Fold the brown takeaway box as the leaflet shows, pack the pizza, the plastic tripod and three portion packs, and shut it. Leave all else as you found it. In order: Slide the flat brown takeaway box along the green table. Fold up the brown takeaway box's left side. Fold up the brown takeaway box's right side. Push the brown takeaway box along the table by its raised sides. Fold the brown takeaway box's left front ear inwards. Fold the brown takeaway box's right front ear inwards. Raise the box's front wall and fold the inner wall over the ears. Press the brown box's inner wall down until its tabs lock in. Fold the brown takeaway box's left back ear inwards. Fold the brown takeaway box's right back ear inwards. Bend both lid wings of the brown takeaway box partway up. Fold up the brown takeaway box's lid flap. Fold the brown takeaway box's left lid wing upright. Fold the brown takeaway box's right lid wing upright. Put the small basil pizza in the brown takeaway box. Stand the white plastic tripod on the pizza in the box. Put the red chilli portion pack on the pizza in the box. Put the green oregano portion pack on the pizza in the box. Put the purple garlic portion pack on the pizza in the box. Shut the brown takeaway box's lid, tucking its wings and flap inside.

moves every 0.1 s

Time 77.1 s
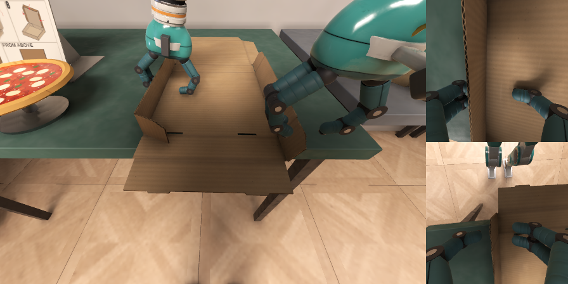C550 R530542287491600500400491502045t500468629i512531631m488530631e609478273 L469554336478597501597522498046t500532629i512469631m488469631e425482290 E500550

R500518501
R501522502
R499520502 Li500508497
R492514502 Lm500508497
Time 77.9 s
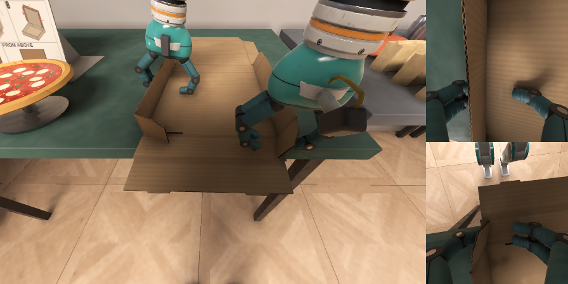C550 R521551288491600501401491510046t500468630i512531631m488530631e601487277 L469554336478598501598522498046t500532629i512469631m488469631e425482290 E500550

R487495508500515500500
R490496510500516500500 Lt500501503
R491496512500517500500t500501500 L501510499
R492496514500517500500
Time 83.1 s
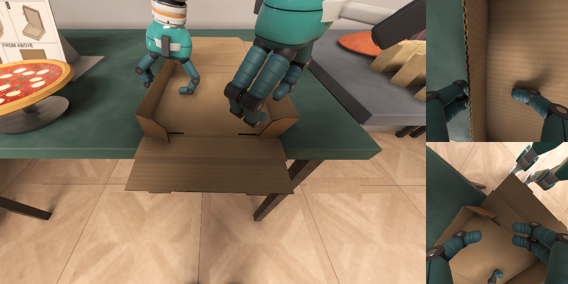C550 R517537293499600505430503429045t500468630i512531631m488530631e593476285 L469555336478598501598522498044t500530629i512470630m488470630e425482290 E500550

R501501497500482498500
R501501497500482499500
R501501498500482499500
R501501498500482498500 Lt500499502m500508497
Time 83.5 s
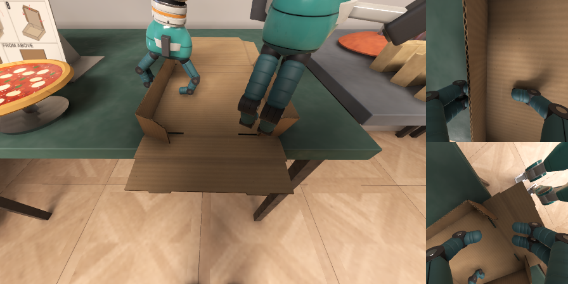C550 R517537292499600506452505412045t500468630i512531631m488530631e592475285 L469555336478598501598522498044t500530629i512470630m488470630e425482290 E500550

R501501497500482498500
R500501497500482499500 Li500507498
R500501497501482499500 Lt500500502
R501501497501482498500
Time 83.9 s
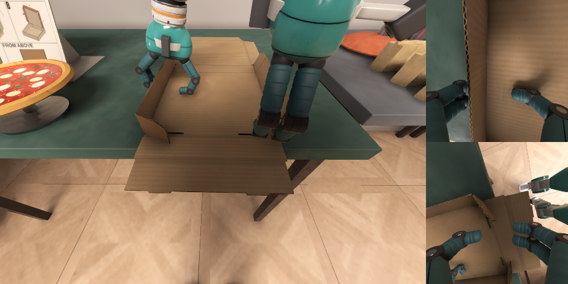C550 R517537290500600507479507403045t500468630i512531631m488530631e592473285 L469555336478598501598522498044t500531629i512470630m488470630e425482290 E500550

R501501497500482498500 Lm500507498
R501503495500484499500
R500512482501490499500 Li500507499
R500521469502497500500
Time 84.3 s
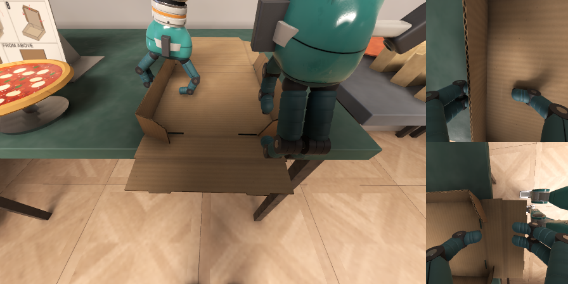C550 R517541284501600508498508400045t500468630i512531631m488530631e592474285 L469555336478598501598522498044t500531629i512470630m488470630e426482290 E500550

R500525462502500500500
R500524464502500500500
R499515479 Li500506499
R500505494 Li500506498m500506498
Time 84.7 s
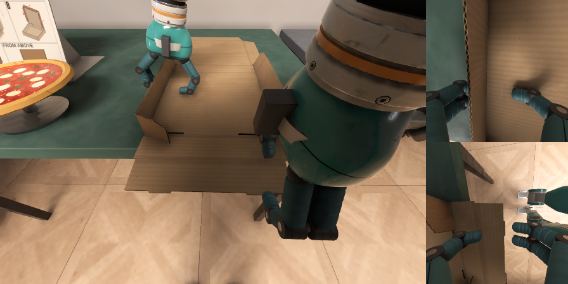C550 R517548271500599511498511401045t500468630i512531631m488530631e589483285 L469555336478598501597522498044t500531629i512470631m488470630e426482290 E500550

hold
hold
R501508501504500500500
R501515502509500499500
R501517501511500499500 Li500505498
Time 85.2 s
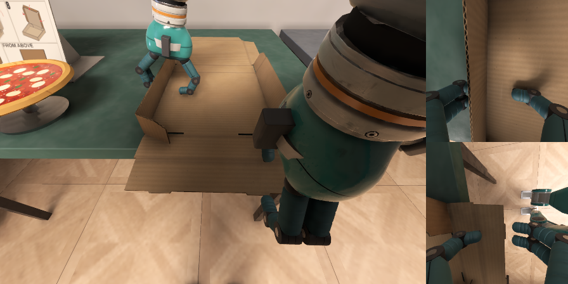C550 R517552272501598517498517402045t500468630i512531631m488530631e588485284 L469555336478598501597522498044t500531629i512470630m488470630e426482290 E500550

R501516501512500500500
R501517501515500500500 Li500505499
R501515502516500500500
R500509508510500500500
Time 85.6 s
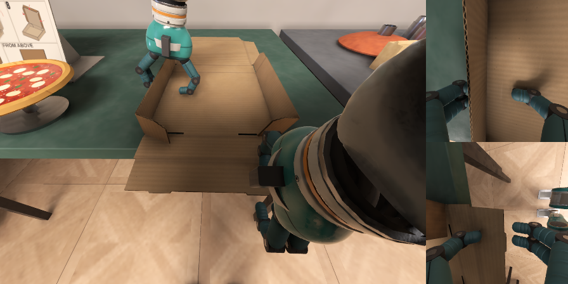C550 R517558272501593538498538407045t500468630i512531631m488530631e584493283 L469555336478598501598522498044t500531629i512470630m488470630e426482290 E500550

R500503515
R501500518 Lm500505499
R501499517
R500493511498500500500
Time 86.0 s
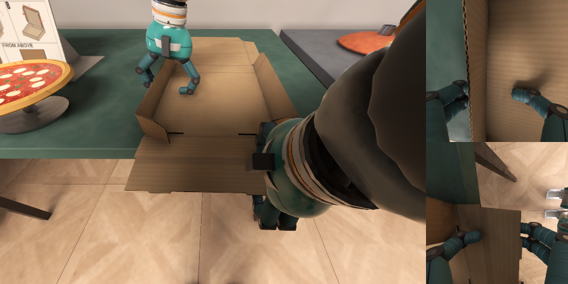C550 R518559278501591541498541409045t500468630i512531631m488530631e585491283 L469555336478598501597522498044t500531629i512470630m488470631e426482290 E500550

R500485506496500500500
R500479505495500500500
R500476507495500500500
R501473512494500500500 Lm500506498
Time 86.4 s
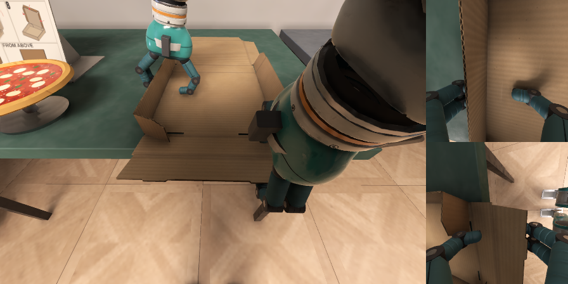C550 R518551281501594535498535406046t500468630i512532631m488531631e587484285 L469555336478597501597522498045t500531629i512469631m488469631e426482290 E500550

R500472514492500501500m500499499
R499482509i500498499
R500493504498500500500m500498499 Lm500508497
R500499501i500497499 Li500507498
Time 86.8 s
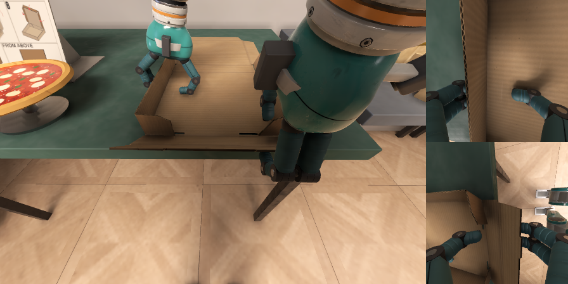C550 R518543285501596528498528404047t500468630i512532631m488532631e590476286 L469555336478598501598522498045t500531629i512469631m488469631e426482290 E500550

Rm500497499
Ri500497499
R501500501499501500500t500497503i500504505m500504505
R506498503495506501500t500493511i500510516m500510516
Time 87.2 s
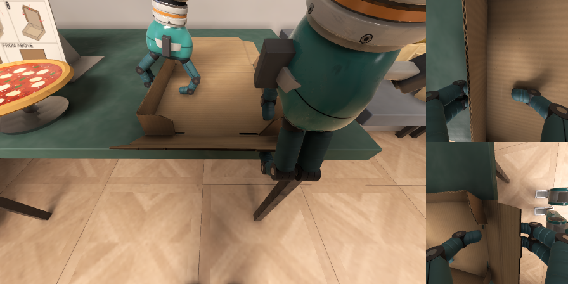C550 R518543285501596527497527404050t500467631i512534634m488534634e590476286 L469555336478598501598522498044t500531629i512470631m488470630e426482290 E500550

R512497505492512502500t500486515i500512516m500511516 Li500505498
R515496506491514503500i500508512m500507512
R515496506490514503500i500506505m500506506
R515496506490514503500t500495503i500502501m500503504
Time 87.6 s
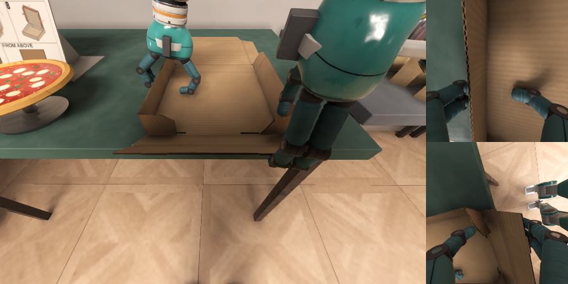C550 R524541286501599513476513404077t500454646i512546649m488550649e597474282 L470555336478598501598522499044t500531629i512470630m488470630e426482290 E500550

R515496506490514502500t500499500i500501498 Lm500505499
R515496507490514502500i500499498m500497501 Lm500504499
R514497507490515503500m500493499 Li500504499
R511498505490515504500m500492499
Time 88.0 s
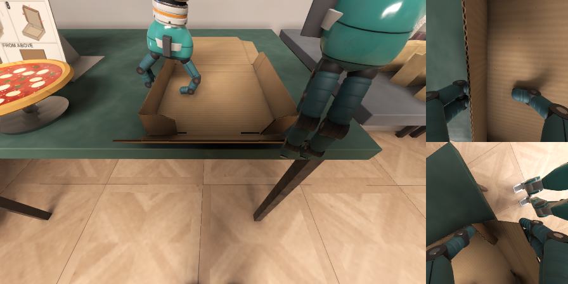C550 R530539288498600498455497411078t500453645i512545647m488552649e604472278 L470555336478598501598522499044t500531629i512470630m488470630e426482290 E500550

R507499503491515506500m500492499
R505500502491515506500m500492499
R505500502491515507500m500492498 Lm500503499
R505500503491515507500
